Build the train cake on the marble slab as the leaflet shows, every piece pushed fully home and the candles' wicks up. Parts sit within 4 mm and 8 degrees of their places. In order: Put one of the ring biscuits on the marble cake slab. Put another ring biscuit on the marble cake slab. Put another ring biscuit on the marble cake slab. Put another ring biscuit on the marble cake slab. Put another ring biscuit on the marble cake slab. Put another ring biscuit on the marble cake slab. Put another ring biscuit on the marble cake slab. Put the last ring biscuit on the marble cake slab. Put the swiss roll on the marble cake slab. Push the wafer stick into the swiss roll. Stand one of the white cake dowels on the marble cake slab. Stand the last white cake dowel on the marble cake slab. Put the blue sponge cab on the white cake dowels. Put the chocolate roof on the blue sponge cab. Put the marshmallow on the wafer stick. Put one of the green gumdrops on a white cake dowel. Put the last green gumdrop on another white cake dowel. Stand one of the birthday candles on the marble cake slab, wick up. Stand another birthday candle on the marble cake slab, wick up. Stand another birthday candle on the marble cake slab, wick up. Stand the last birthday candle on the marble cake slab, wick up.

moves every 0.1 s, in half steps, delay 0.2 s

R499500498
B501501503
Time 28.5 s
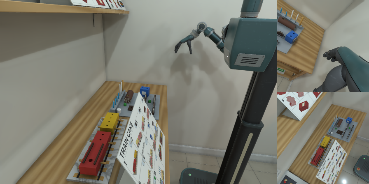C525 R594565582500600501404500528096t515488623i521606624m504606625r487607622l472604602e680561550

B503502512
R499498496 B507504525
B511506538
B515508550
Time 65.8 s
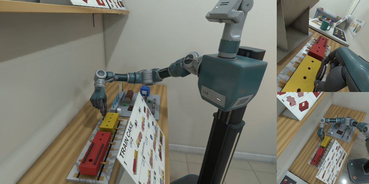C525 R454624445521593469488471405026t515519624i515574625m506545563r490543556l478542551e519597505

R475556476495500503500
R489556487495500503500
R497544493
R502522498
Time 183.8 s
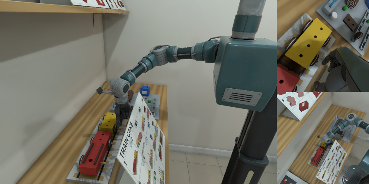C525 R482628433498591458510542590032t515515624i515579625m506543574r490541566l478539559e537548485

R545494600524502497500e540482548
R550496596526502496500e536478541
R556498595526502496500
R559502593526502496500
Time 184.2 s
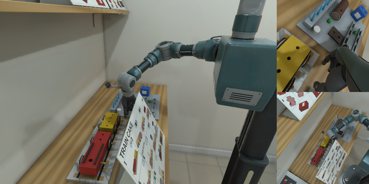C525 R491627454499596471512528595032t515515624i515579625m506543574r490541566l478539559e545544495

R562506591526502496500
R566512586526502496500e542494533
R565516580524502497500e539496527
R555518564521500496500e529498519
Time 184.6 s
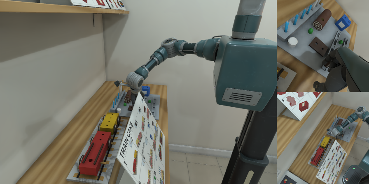C525 R503629474502599489513511598032t515515624i515579625m506543574r490541566l478539559e554542503

R542518547517500496500
R524510523
hold
hold
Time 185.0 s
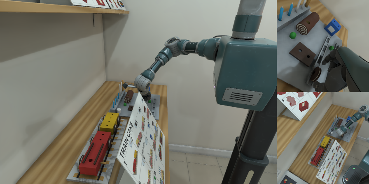C525 R512632485504600500514500599032t515515624i515579625m506543574r490541566l478539559e559542507

hold
hold
hold
hold
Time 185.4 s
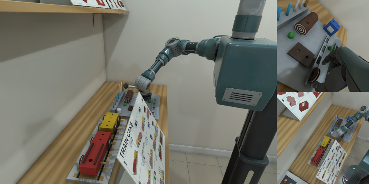C525 R512632485504600500514500599032t515515624i515579625m506543574r490541566l478539559e559542507

hold
hold
hold
hold
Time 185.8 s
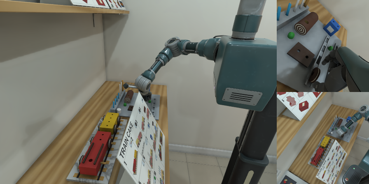C525 R512632485504600500514500599032t515515624i515579625m506543574r490541566l478539559e559542507

hold
R501516497
R501534497502502499500
R501544497
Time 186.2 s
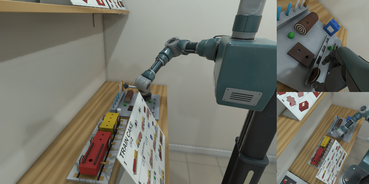C525 R512633485504600500514500599032t515515624i515579625m506543574r490541566l478539559e559542506

R501538497
R502524499
hold
hold
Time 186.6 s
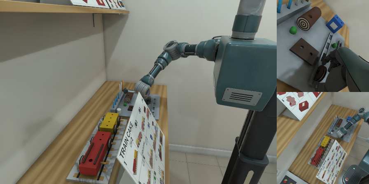C525 R512641485505600500515499599032t515515624i515579625m506543574r490541566l478539559e557547504

Rt500503500i500497500
Rt500505500i500495500
R501500497t500505500i500495500
Rt500504500i500494500
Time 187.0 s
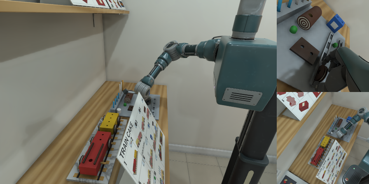C525 R512641485504600500515499599028t515517624i515576626m506543574r490541566l478539559e558547504

Rt500503500i501496500
Rt500507499i501492498m500500498r500500498l501500498
Rt501511498i502488497m500500497r500500497
Ri501489498m500500497l501500497
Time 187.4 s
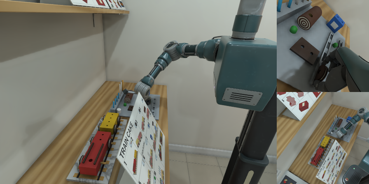C525 R512641485504600500515499599026t515518624i515574626m506543573r490541565l479539559e557547504

Rt501512498i501489498m500500497r500500497
Rm500500497r500500497l501500497
Rm500500497
Rm500500497r500500497l500500498
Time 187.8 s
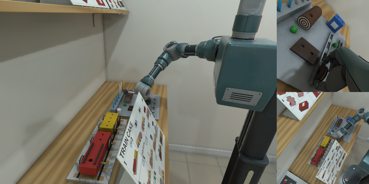C525 R512641485504600500515499599025t515519624i515574625m506543569r490541561l479539556e557547504

Rm500500497l500500498
R501486497
R502464496499500498500m500500497r500501498l500501498
R498442497496500500500e511462514
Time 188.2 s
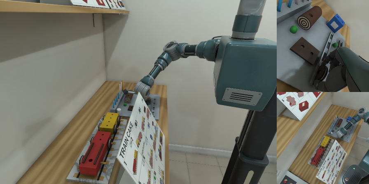C525 R512641485504600500515499599025t515519624i515574625m506543566r490540559l479539553e558547505

R491430494491500501500
R481428486489500502500m500501499r499501499l500501499
R473434472489500502500
R466444458489500502500
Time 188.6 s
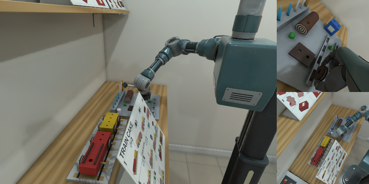C525 R510628484504600495515504599025t515519624i515574625m507544563r490542557l479540552e560540507

R459454439487498501500m500501500r500501499l500501500
R456466424485498502500e459490474
R455474410485498502500e452496466
R457484402485500502500e449502461
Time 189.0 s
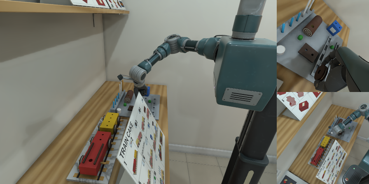C525 R502618473503599486514513598026t515519624i515574625m506545563r490543556l478542551e555537504

R461492397482500502500e449508457
R461498397482498502500
R462500396483498504500
R464506395483498504500
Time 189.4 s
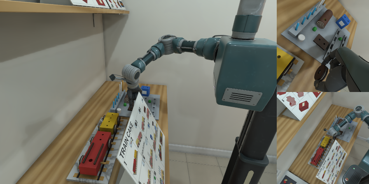C525 R493616452501597475513525596026t515519624i515574625m506545563r490543556l478542551e544538495

R467510393483500504500
R468512394482500502500e459524443
R471514395482498502500e460520440
R471516395485498502500
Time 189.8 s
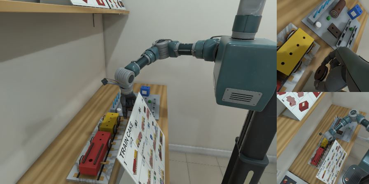C525 R486618431500593464512536593026t515519624i515574625m506545563r490543556l478542551e535543484

R473520394489500502500
R475522393494500502500
R476526392
R479530392
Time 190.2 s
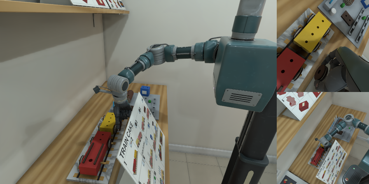C525 R480622409500590456511543589026t515519624i515574625m506545563r490543556l478542551e527548469

R482534393e482546398
R484540396e497564398
R488548403e509576395
R495552418e512560407
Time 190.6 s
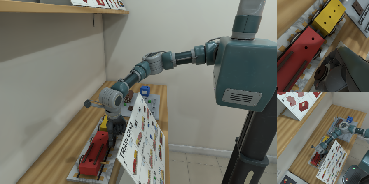C525 R476629388500590456511544589026t515519624i515574625m506545563r490543556l478542551e523557449

R499546439e512540426
R501534464e510524453
R502516485e506512480
Re502506496
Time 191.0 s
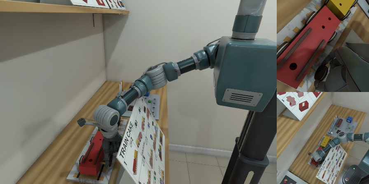C525 R475638374500590456511543589026t515519624i515574625m506545563r490543556l478542551e526567433

R503502501
hold
hold
hold
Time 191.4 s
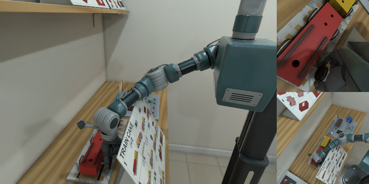C525 R475638374499590456511544589026t515519624i515574625m506545563r490543556l478542551e526567432

hold
hold
hold
Re497492502
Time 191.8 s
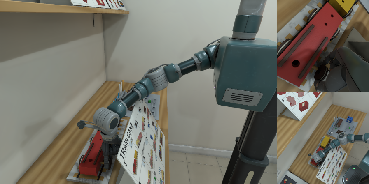C525 R475638374499590456511544589026t515519624i515574625m506545563r490543556l478542551e526567432

Re489474502
Re484460501
Re483452499
Re485454495
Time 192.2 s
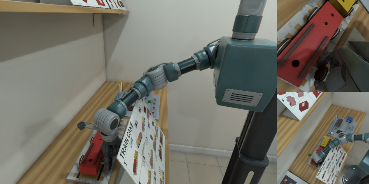C525 R475639374500590456511544589026t515519624i515574625m506545563r490543556l478542551e524563432

R503498501e487456491
Re493472493
R501500502
hold
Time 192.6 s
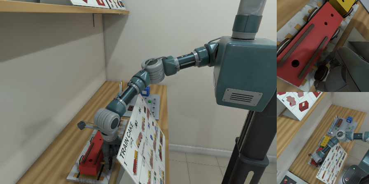C525 R475639374499590456511544589026t515519624i515574625m506545563r490543556l478542551e521555431

hold
hold
R497500502501502502500
R490500504
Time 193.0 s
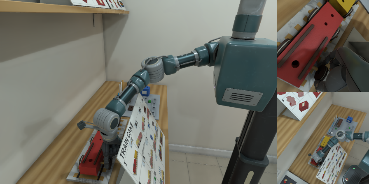C525 R475639374500590456511544589026t515519624i515574625m506545563r490543556l478542551e521555431

R486500504t502512498e504512495
R485500502e507520493
R485502502
R485500502
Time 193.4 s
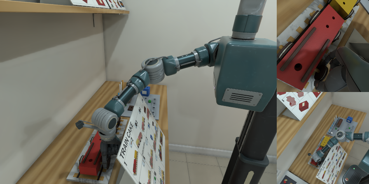C525 R472639375499590456511543589026t516519624i515574625m506545563r490543556l478542551e522557430

R491500501
hold
hold
hold
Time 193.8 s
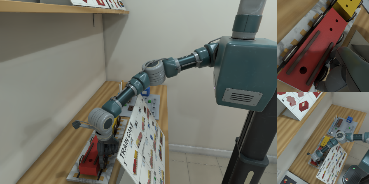C525 R470639375499590457511543589026t516519624i515574625m506545563r490543556l478542551e522558428

hold
hold
R501500502
hold
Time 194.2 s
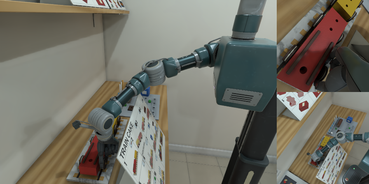C525 R470639375499590457511543589026t516519624i515574625m506545563r490543556l478542551e522558429

R503500501
hold
hold
hold
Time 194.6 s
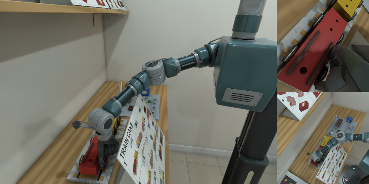C525 R470639375499590457511543589026t516519624i515574625m506545563r490543556l478542551e522558429

Rt500512498
Rt500507499i501494499
Rt500501500i500499500
Rt500499500i500501500
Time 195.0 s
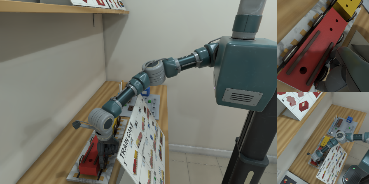C525 R470639375499590457511543589026t516519624i515574625m506545563r490543556l478542551e522558429

Rt500498500i500501500
Rt500498500i500502500
Rt500497500i500502500
Rt500496500i500505500m500499504r500498502l500499501
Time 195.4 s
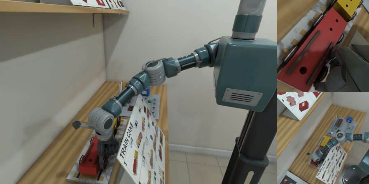C525 R470639375499590457511543589030t516516624i515576625m506545563r490543556l478542551e522558429

Rm500498507r500498506l500499503
Rt499498500m500498508r500500505l500499503
Rm500500506r500500503l501498505
R507500500m500500504r500500502l501499503
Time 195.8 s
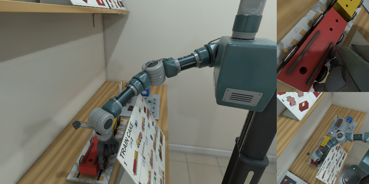C525 R470639375499590457511543589035t516513624i515581625m506543570r490541561l478541554e522558429

R516500499r500500502l500500503e504512514
R522500498r500500502l500500502e506518517
R525498498m500500501r500500502e505516518
R519498497r500500502l501500501e504510514
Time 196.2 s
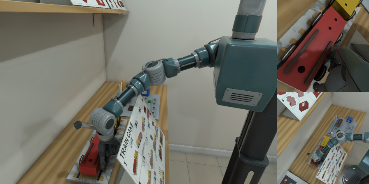C525 R472640375499590457511543589035t515512624i515581625m506543573r490541563l478540558e523560431

Rl501500501
Rr500499501
Rr500499501l500500501
hold
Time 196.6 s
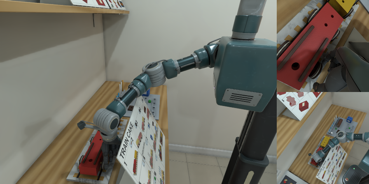C525 R474639375499590457511543589035t515512624i515581625m506543574r490541565l479539559e523561433

hold
Rt500505500i500495500
Rt500511500i500489500
Rt500512500i500488500
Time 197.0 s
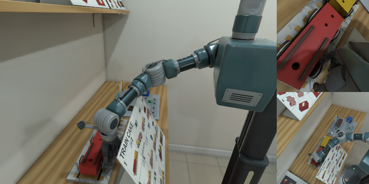C525 R474639375499590456511543589034t515513624i515580625m506543574r490540566l479539560e523561433

Rt500511500i500488500
Rt500509500i500495500
Rt500503500i500495500
Rt500503500i500497500
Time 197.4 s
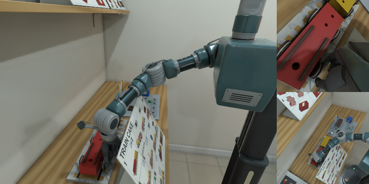C525 R474639375499590456511543589013t515527624i515566625m507543574r490540566l479539560e523561433

Rt500502499i500496499
Rt500501500i500498500
Rt500501500i500498500
Rt500505499i501495499m500500498r500500499l500500499
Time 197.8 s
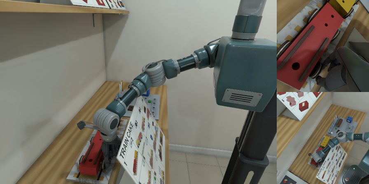C525 R474639375499590456511543589008t515530624i515563625m507543574r490540566l479539560e523561433

Rt499500500i500499500m500501500r500500501l501500500
R500500500t500500501i500502500r500500501
R496500500t500498501m500500501
R491498501e505510492
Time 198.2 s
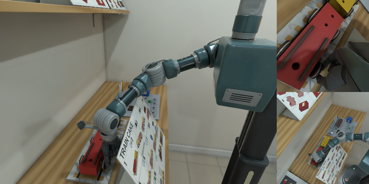C525 R474639375499590457511543589007t515531624i516561625m507544574r490540566l479539559e523561432

R488498500e506512491
R491500501e507510493
hold
hold
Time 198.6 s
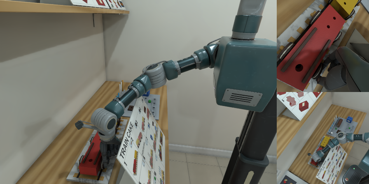C525 R472639375499590456511543589008t515531625i516562625m507544574r490540567l479539560e524562431

hold
hold
hold
hold
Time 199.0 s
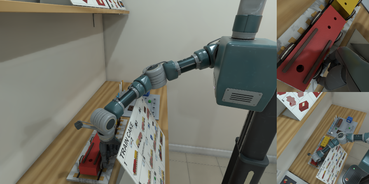C525 R472640375499590456511543589008t515531625i516562625m507544574r490540567l479539560e524563431

hold
hold
hold
R507482500e501502509
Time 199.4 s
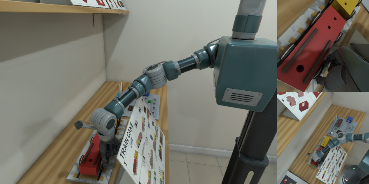C525 R472640375499590456511543589008t515531625i516563625m507544574r490540567l479539560e524563431

R512466500e502504518
R513458499498500501500
R512464497
R506476498
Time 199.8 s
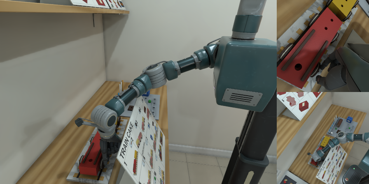C525 R473634375498590456511544589008t515531625i516563625m507544574r490540567l479539560e524563434

hold
hold
hold
hold
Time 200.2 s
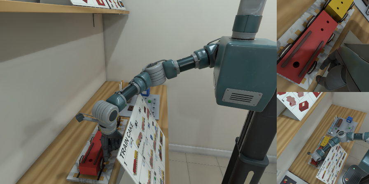C525 R473631375498590456511544589008t515531625i516563625m507543574r490540567l479539560e524562435

hold
Rt500496501i500507502m499500504
Rt500483502i501518503m499503520
Rt500471501i503530501m498523541
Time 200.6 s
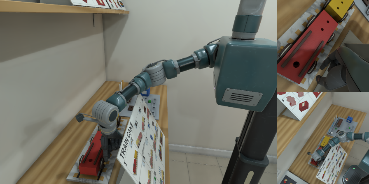C525 R473631375498590456511544589009t515530625i516564626m506543575r490540567l479539560e524562435

Rt500467499i505527500m499554544
Rt501477497i506524496m501552527
Rt500486497i505514497m502534507
Rt500492498m501516500
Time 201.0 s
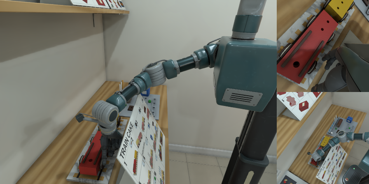C525 R473631375498590456511544589084t515496625i521598626m505590625r490540567l479539560e524562435

Rm501509500
hold
R504498502t500507502i500498501m500497500
R504488521503494501500t500513502i500492501m500490500
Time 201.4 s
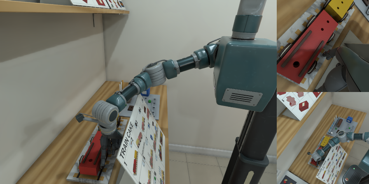C525 R473631375498590456511544589096t515488623i523606624m506606625r490540567l479539560e524562435

R505474544504486500500t500515501i500488501m500488500
R507464574507478500500t500511500i500490500m500488500
R508462594507472500500t500509500m500488500
R510466605508470502500t500504500i500493499m500490500e507466597
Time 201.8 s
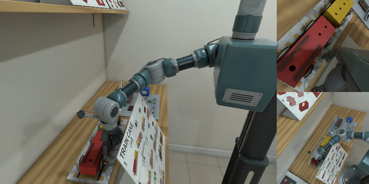C525 R474627383502591459504541591075t515503625i523593626m506593625r490540567l479539560e523560443

R509470608508468502500t500505500i500491500m500495500
R510478610508468502500i500501500m500499500r500500499
R510486610508468502500t500513499i500498500m500495499r500500498l500500498
R510492610508470502500t500501500i500497500m500498500r500500499l499500500
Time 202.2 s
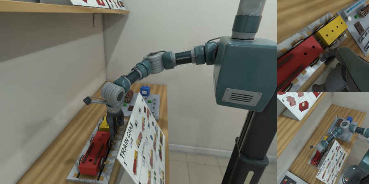C525 R476621405509593465483536592061t515509625i523586626m506584625r490540566l479539560e526553463

R510494610508470502500t500506499i500494499m500495499l500500499e535470582
R510498610509470504500t500495500i500498500m500501500r500500501l500500501
R510502610508468505500m500502500
R512504608508468505500
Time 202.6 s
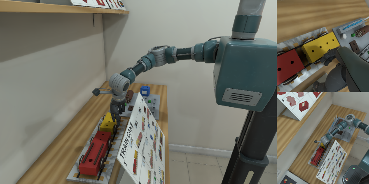C525 R478620428514595473463530588051t515515624i523582625m506580625r490540565l479539559e534548481

R510504610508470505500
R511506607508470505500e561484566
R512510608506470506500e563480562
R512510608507468507500
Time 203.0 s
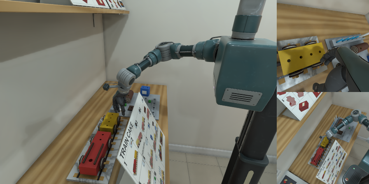C525 R480621451516597481443524579057t515511624i523583626m506583625r490540566l479539559e546545496

R510510610507468507500
R512510608506470506500
R512512608504470507500e566492541
R512512608505470508500e566490536
